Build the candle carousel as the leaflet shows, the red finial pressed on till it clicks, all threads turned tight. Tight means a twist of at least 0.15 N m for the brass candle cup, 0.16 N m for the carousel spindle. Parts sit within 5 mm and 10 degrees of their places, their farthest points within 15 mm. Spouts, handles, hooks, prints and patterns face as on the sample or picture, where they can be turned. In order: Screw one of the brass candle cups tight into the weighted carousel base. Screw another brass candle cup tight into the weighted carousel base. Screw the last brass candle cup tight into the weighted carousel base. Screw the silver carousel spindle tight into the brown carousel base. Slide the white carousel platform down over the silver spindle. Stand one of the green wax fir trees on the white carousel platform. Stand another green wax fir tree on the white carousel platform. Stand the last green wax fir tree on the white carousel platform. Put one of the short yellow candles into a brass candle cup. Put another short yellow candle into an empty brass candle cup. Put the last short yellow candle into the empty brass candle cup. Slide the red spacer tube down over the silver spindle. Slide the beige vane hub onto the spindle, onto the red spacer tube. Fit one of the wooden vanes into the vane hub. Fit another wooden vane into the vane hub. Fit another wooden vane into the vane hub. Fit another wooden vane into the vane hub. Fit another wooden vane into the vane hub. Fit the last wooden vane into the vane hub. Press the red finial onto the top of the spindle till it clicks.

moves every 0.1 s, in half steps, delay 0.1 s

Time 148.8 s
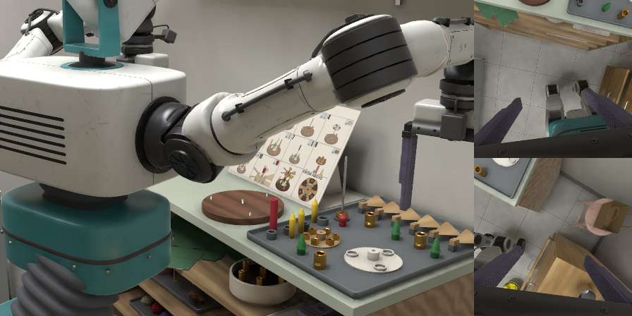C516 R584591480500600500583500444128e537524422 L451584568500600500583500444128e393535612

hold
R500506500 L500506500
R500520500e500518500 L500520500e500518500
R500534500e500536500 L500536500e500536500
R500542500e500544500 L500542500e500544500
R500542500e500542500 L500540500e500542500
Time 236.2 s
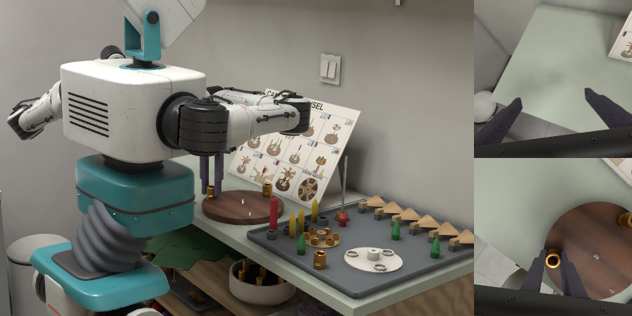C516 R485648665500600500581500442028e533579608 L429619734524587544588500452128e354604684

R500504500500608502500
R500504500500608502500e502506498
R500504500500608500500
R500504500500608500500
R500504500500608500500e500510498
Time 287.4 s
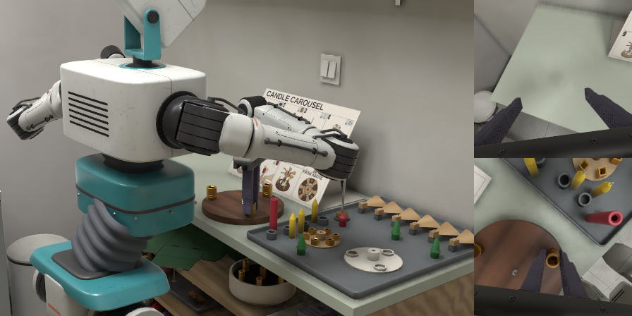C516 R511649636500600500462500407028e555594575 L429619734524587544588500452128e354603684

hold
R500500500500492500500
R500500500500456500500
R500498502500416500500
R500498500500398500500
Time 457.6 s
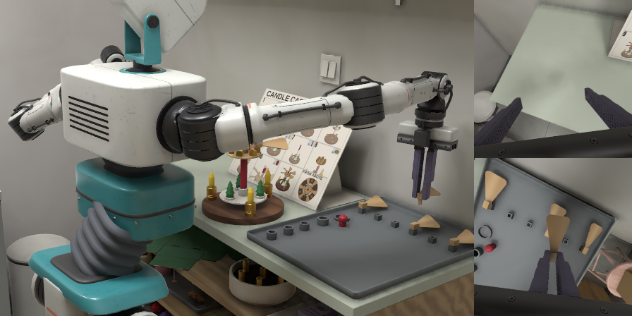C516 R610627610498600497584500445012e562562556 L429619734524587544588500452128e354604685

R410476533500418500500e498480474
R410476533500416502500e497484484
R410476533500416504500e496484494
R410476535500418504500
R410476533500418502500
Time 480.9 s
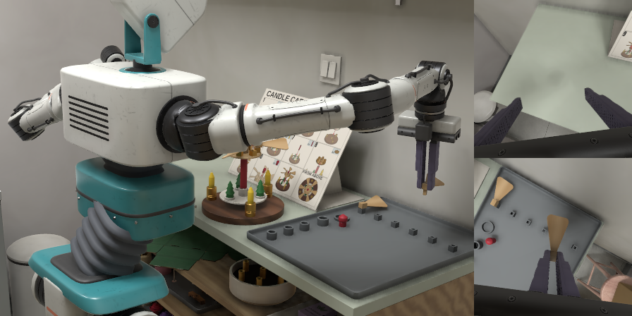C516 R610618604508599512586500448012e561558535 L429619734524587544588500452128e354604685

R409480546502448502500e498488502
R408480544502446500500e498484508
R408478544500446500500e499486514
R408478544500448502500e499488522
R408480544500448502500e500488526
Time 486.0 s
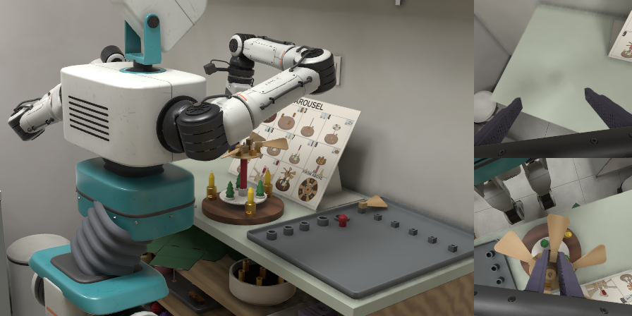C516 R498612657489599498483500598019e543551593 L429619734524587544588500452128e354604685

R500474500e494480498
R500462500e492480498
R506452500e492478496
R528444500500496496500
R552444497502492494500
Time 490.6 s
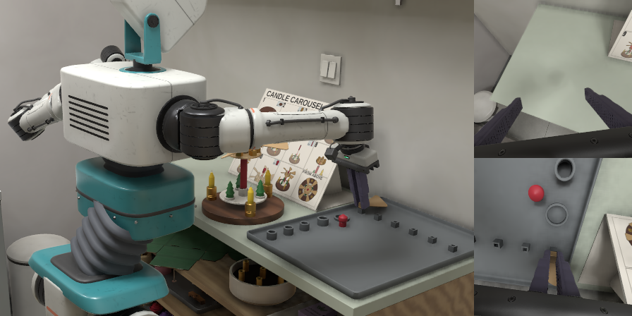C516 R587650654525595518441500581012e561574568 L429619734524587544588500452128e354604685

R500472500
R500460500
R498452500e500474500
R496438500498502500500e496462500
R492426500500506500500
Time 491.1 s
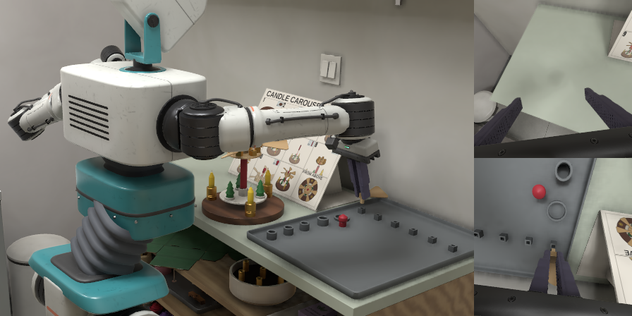C516 R587642654525595518441500581012e561570567 L429619734524587544588500452128e354604685

R482416499500512500500
R470408500500518500500
R450418499498530500500
R434430498500540500500
R420446497500546498500e478456531
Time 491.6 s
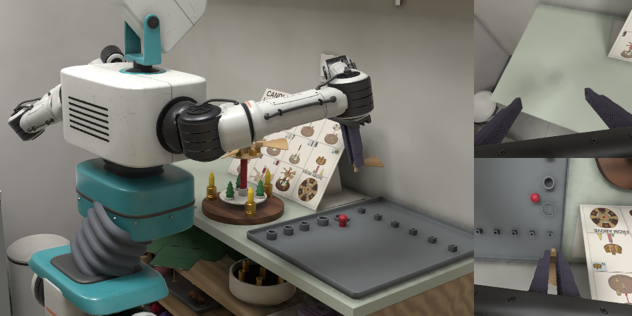C516 R578617654528595513459500591012e558556570 L429619734524587544588500452128e354605685

R412460495500552498500e472458542
R406470498500556500500e469468550
R404476496500558500500e463472554
R404476496498558500500
R402476496498558500500e451468555
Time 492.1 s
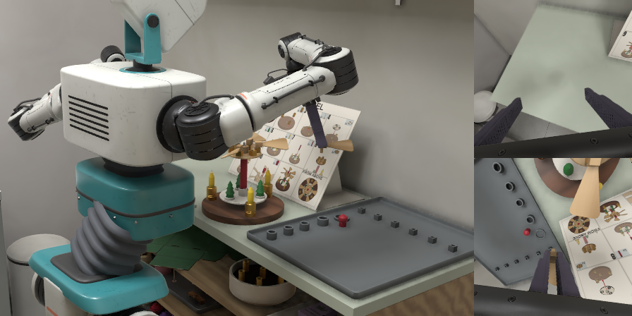C516 R555608653533594500503499600012e551548580 L429619734524587544588500452128e354604685

R402474498500556500500e443454550
R402474496500556498500e435448544
R400474496500558498500e426448540
R402478498500556500500e428458536
R414496497500550500500e448482533
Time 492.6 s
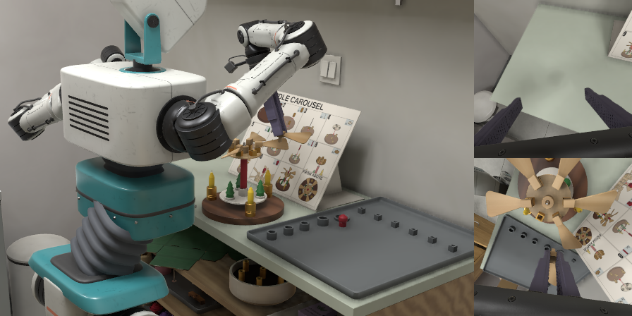C516 R527601652529594481555500584012e534536594 L429619734524587544588500452128e354604685

R432516498500540500500e468502528
R462528498500522502500
R488530499
R500520500
R502506502500500500500
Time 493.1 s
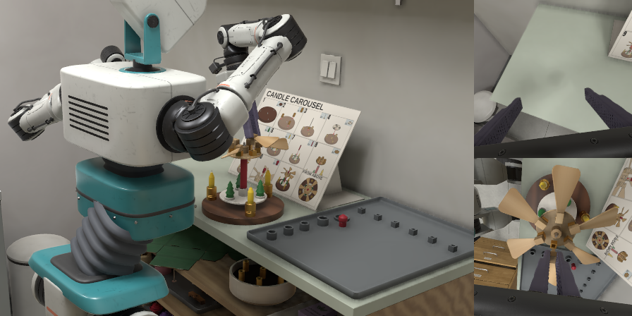C516 R512605651522594474577500564012e526535600 L429619734524587544588500452128e354604685

hold
hold
R500508498500502498500
R500514496502504498500
R500514498502502500500
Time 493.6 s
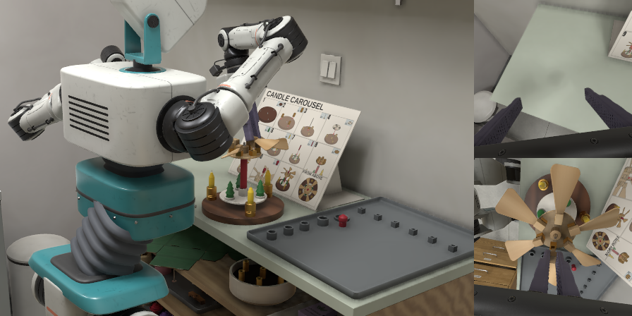C516 R512606651522594473577499563012e526536600 L429619734524587544588500452128e354604685

R502512500502500502500
R502508500504500504500
R500506498506500506500
R500506500506498506500
R502506500506496504500
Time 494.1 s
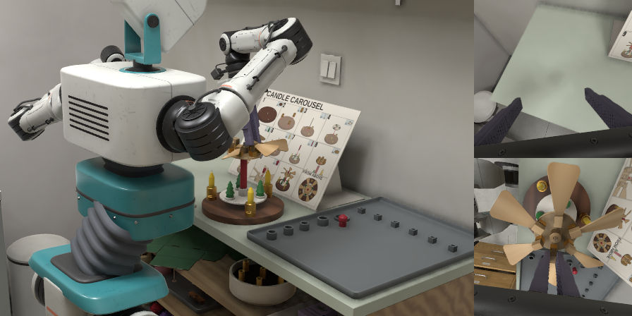C516 R513608651520595477578499563012e529536598 L429619734524587544588500452128e354604685

R502508502502494502500
R502512502500492502500
R502518504
R500524502502498500500e502502500
R500526502
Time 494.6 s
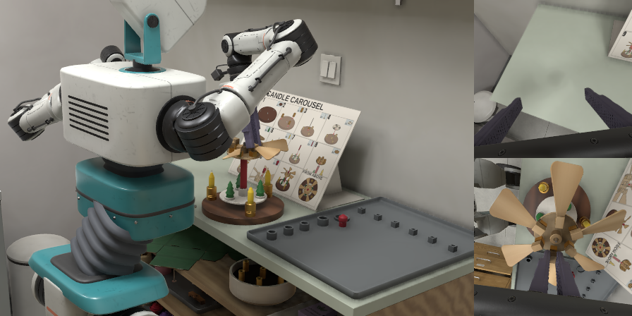C516 R513611651519596480575499566012e531537597 L428619734524587544588500452128e354604685

R500526502
R500528502500500502500
hold
hold
R498522502
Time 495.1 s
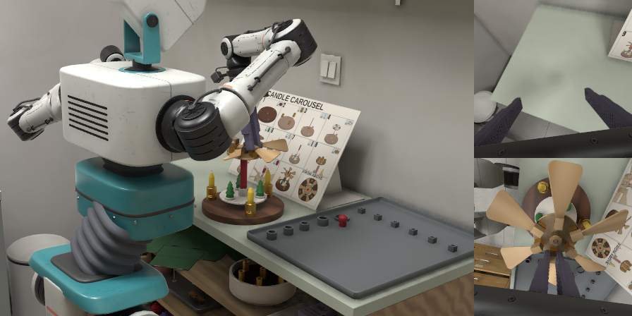C516 R513611651520596480575498566012e531537597 L428619734524586544588500452128e354604685

R498516502
R498510502
R500506502502498502510
R500506502502498502507
hold
R498506502
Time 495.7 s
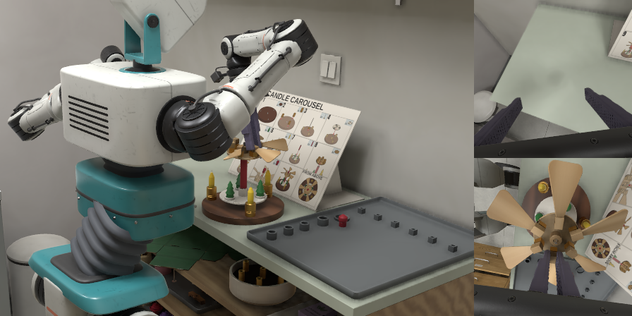C516 R513611651520596481574498567012e532537597 L428619734524587544588500452128e354604685

R500498502
R500484500
R500472500
R500458500
R506448498
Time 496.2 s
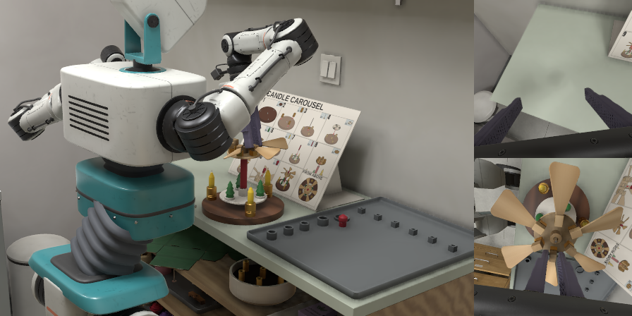C516 R513608651519596481574498567019e531535596 L429619734524587544588500452128e354604685

R529444490502498504500e508476471
R553448481504494506517
R576478471506490508500
R588510465509488510500
R594526464509490510500e564522428
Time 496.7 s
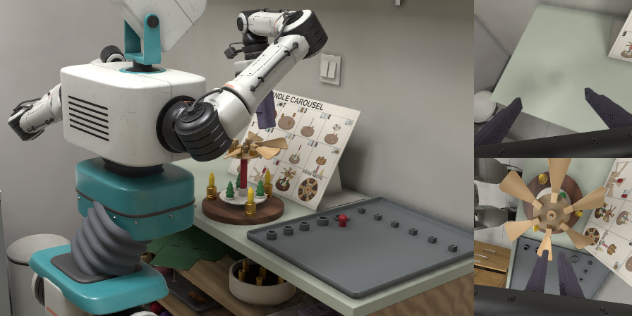C516 R524596647516598485571499570027e537532586 L428619734524587544588500452128e354604685

R592528464506490508500e554524431
R590528465506488508500e548530433
R592530464507488510500e544534435
R588538467507488510500e539538442
R584548469506490508500e531540448
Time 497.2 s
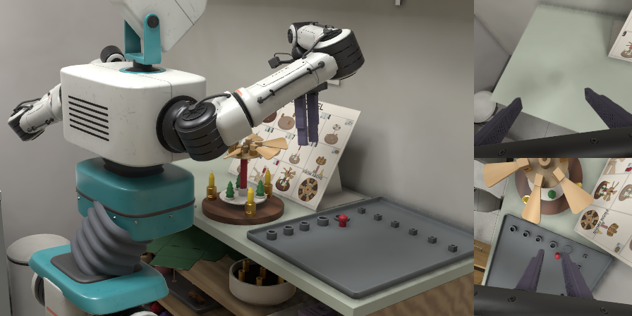C516 R549604637508600494563500578036e553540566 L429619734524587544588500452128e354604685

R572562472504492508500
R561576476504492506500
R545588483504494504500
R531596488502496502500e515544487
R518596493e510538497
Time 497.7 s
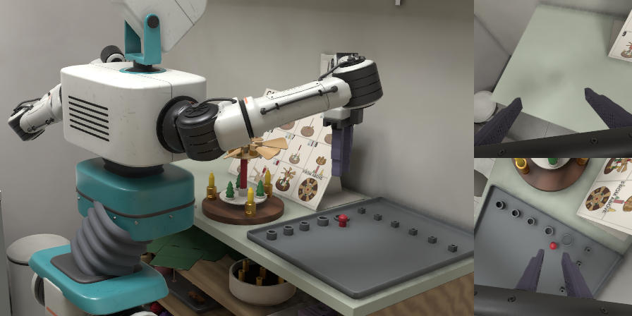C516 R568623630501600500556500583036e560553556 L429619734524587544588500452128e354605685

R508588498500500500500e508538500
R502566500e504526502
R500542500502500500500
R498520500
R500504500
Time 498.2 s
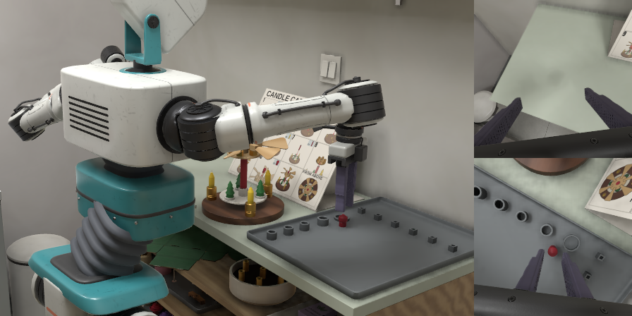C516 R570644629500600500556500583036e562562556 L429619734524587544588500452128e354605685

hold
hold
R500508502
R500518502
R500528500
R500532500
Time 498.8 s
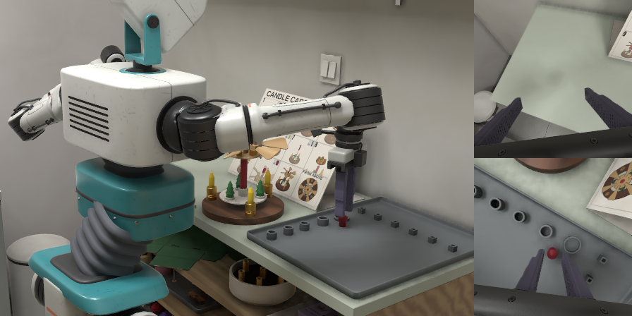C516 R570647629500600500556500583036e562563556 L429619734524587544588500452128e354605685

R500528500
R500520500
hold
hold
R500500500500500500464
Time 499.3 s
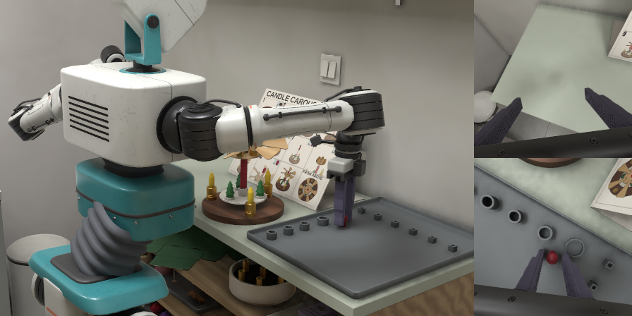C516 R570652629500600500556500583036e563566557 L429619734524587544588500452128e354605685

hold
hold
hold
hold
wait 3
R500488500
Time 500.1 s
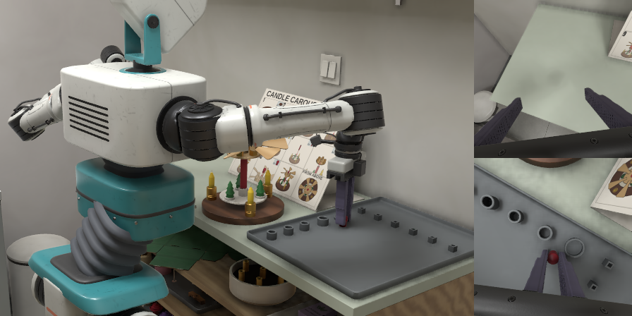C516 R570652629500600500556500583021e563566557 L429619734524587544588500452128e354605685

R500472500
R500454500
R498440500e496466498
R496424502
R490410505
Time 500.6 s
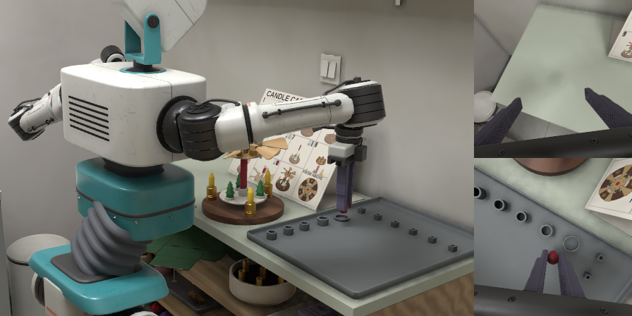C516 R570638629500600500556499583021e562559555 L429619734524587544588500452128e354604685

R479406509498498500500
R467408516
R453416521500496500500e485458519
R443424525500494502500e481456523
R432436532500494502500
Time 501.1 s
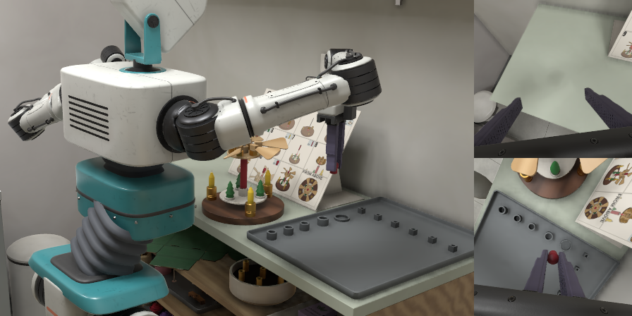C516 R561616633501600500554500584021e559550557 L429619734524587544588500452128e354604685

R424448535500494500500
R418458537500494500500
R416464537500494502500e475472546
R416466539500494502500e469470548
R414468539500494500500
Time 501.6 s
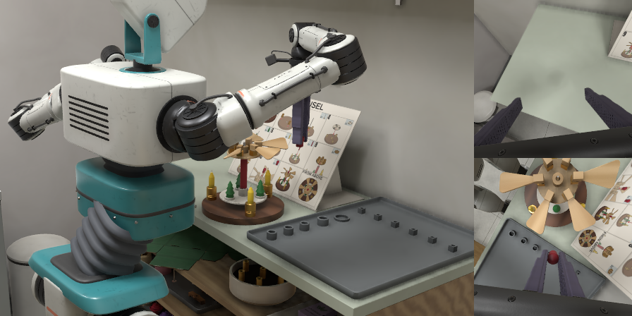C516 R539603643500600500549500587021e553541568 L429619734524587544588500452128e354604685

R414468539500492500500
R414468539500492500500
R414470539502494502500e457478551
R416480539502494502500e455480547
R432512532500494500500
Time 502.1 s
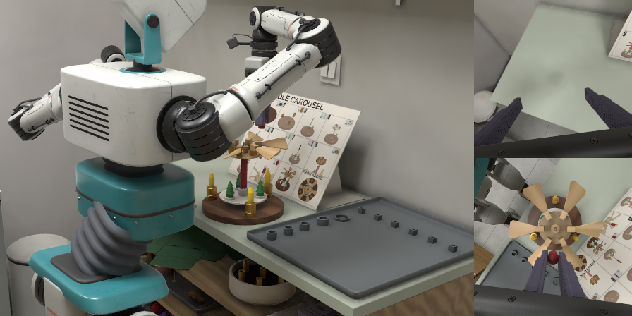C516 R513594655500600500542500591021e540534585 L428619734524587544588500452128e354604685

R453544521500496500500
R479548511
R494536502
R500518500
R500506500
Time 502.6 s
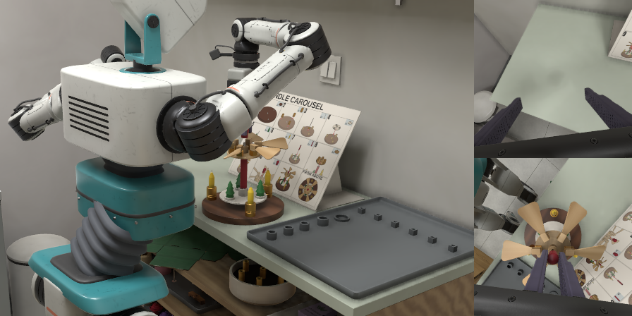C516 R507603658500600500541500591021e538537590 L429619734524587544588500452128e354604685

hold
hold
R500506500
R500514498
R502516498
R502514500
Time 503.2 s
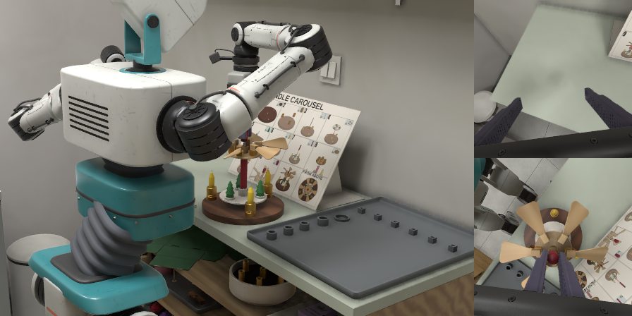C516 R507606658500600500540500591021e539539590 L429619734524587544588500452128e354604685

R500516500
R498518500e502502500
R500518500
R500522500
R500524500
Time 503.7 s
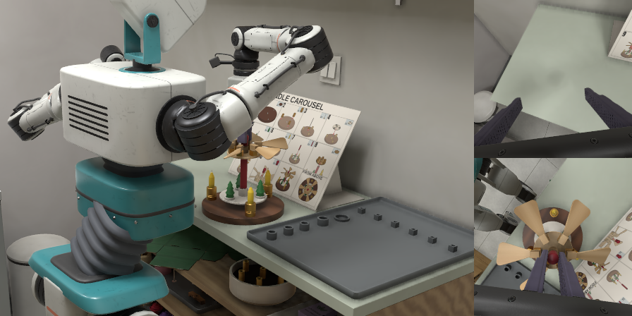C516 R507608658500600501541499591021e539539590 L428619734524586544588500452128e354604685

hold
hold
R500526500
R500534500
R500540498
R500540498
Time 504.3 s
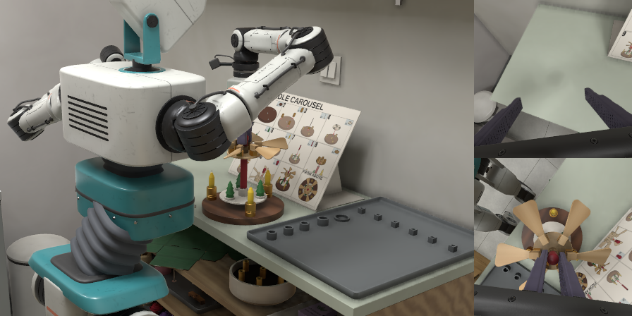C516 R507610658500600501541499591022e540540590 L428619734524586544588500452128e354604685

R500534498
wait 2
R500522498
R500514498
R500508498
R500504498
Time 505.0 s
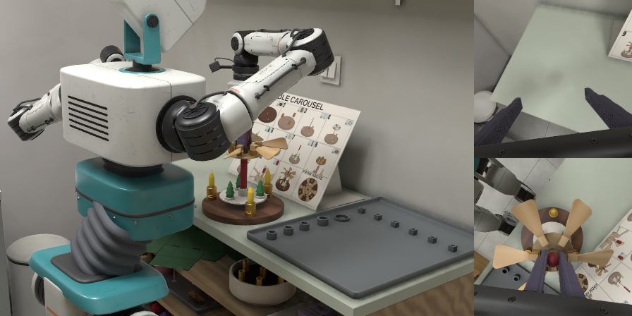C516 R507611658500600501541499591021e540541591 L428619734524587544588500452128e354604685

R500502498
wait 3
R500500498
R500498498
R500496498
hold
hold
R500496500500500500510
R500496500500500500507
hold
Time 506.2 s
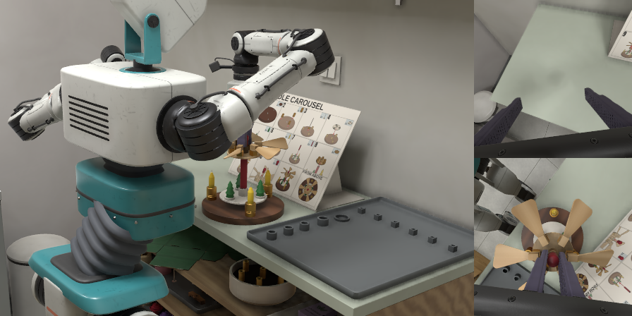C516 R507610658500600501541499591027e540541591 L429619734524587544588500452128e354604685

hold
R500494500
R500482500e492486498
R500468500
R500456498
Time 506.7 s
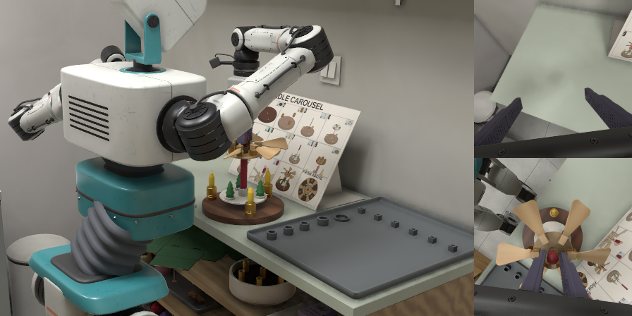C516 R507606658500600501541499591028e539538590 L429619734524587544588500452128e354604685

R499444490
R497428476
R491426454e500462464
R486440431e509462447
R485454417498500500540e516470439
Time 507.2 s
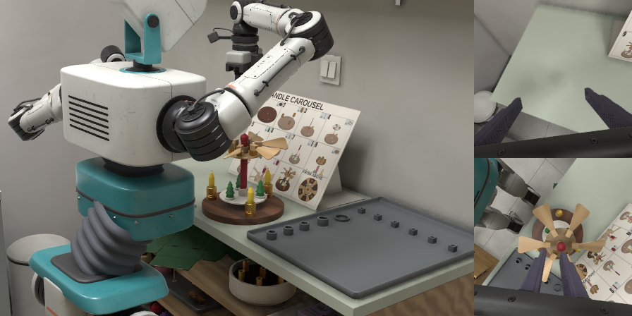C516 R505590651500600501540499591028e538532585 L429619734524587544588500452128e354604685

R485460411498500500540e518476435
R484464407498500500540e518480433
R484466407498500502540e514484431
R485480413498500502539
R485500423
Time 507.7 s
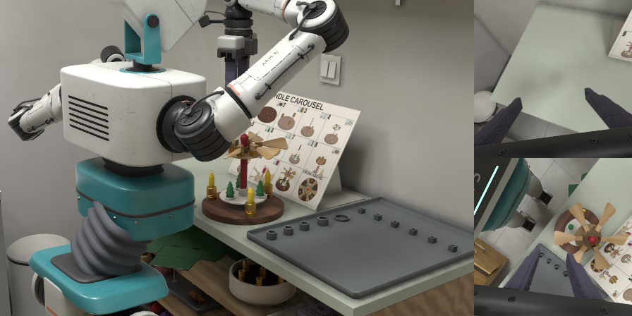C516 R501579626500600501540499591064e543525566 L429619734524587544588500452128e354604685

R491518446
R495528476
R498524496
R500512500
hold
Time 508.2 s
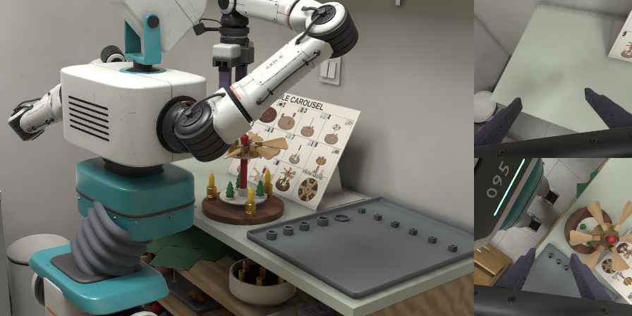C516 R499584616500600500540500591071e546526558 L429619734524587544588500452128e354604685

R500500500
hold
hold
hold
hold
hold
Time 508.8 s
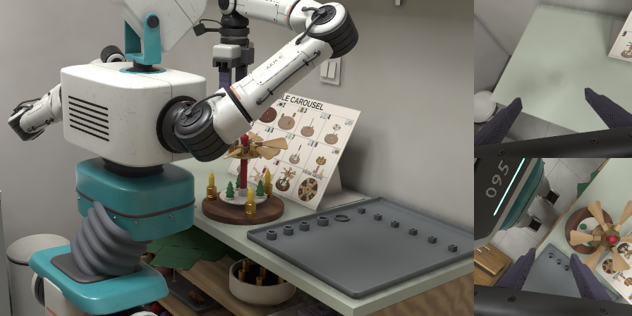C516 R499584616500600500540500591071e546527558 L429619734524587544588500452128e354604685

hold
hold
hold
hold
hold
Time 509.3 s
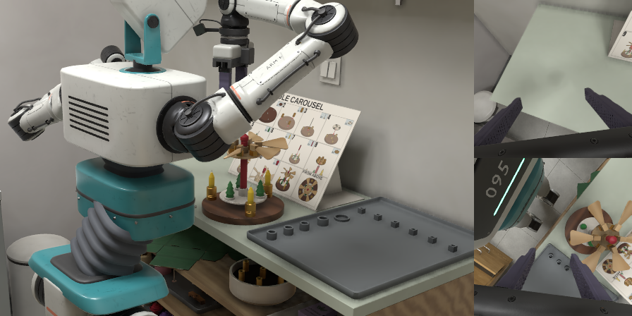C516 R499584616500600500540500591071e546527558 L429619734524587544588500452128e354604685

done
